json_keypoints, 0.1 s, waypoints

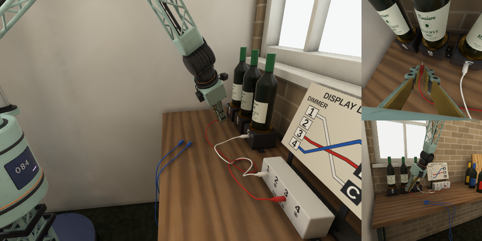R 952 180 81, 37 38 -85, 26 -92 -30, 12. Camera 724 -607 466, 4 90 -44, 100 -7 -6
{"arm": {"points": [908.0, 134.2, 182.4, 947.6, 195.0, 85.5, 956.1, 165.2, 75.7]}}

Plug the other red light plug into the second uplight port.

{"arm": {"points": [924.2, 141.1, 164.5, 979.6, 185.4, 67.3, 979.7, 166.5, 60.7]}}
